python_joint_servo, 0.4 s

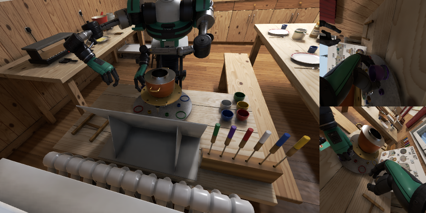R joints 87 55 -68 77 111 -79 -62, 575 -264 887, -1 -1 -100, 17 99 -1, 22, tips 15 28 124, 23 65 126, 6 65 125, -10 41 66, -22 39 59. L joints 76 1 -96 98 17 -92 48, 443 -131 761, 33 41 -85, -76 64 1, 49, tips 16 -14 124, 24 -78 125, 6 -77 125, -10 -43 56, -22 -41 51. Torso joints 178. Base. Camera 1156 61 1261, -73 -12 -67, -9 99 -7
right.servo_j([1.514, 0.966, -1.187, 1.338, 1.945, -1.385, -1.084])
right.gripper.move(0.022)
right.move_thumb(0.015, 0.028, 0.124)
right.move_index(0.023, 0.065, 0.126)
right.move_middle(0.006, 0.065, 0.125)
right.move_ring(-0.010, 0.041, 0.066)
right.move_little(-0.022, 0.039, 0.059)
left.servo_j([1.334, 0.010, -1.670, 1.711, 0.297, -1.601, 0.841])
left.gripper.move(0.049)
left.move_thumb(0.016, -0.014, 0.124)
left.move_index(0.024, -0.078, 0.125)
left.move_middle(0.006, -0.077, 0.125)
left.move_ring(-0.010, -0.043, 0.056)
left.move_little(-0.022, -0.041, 0.051)
torso.move(0.178)
base.move(0.000, 0.000, 0.000)

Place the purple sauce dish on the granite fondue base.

right.move_thumb(0.015, 0.029, 0.125)
right.move_little(-0.021, 0.039, 0.060)
left.servo_j([1.330, 0.001, -1.685, 1.695, 0.281, -1.601, 0.843])
left.gripper.move(0.033)
left.move_thumb(0.017, -0.026, 0.123)
left.move_index(0.023, -0.072, 0.124)
left.move_middle(0.006, -0.073, 0.124)
left.move_ring(-0.010, -0.044, 0.056)
left.move_little(-0.021, -0.041, 0.051)
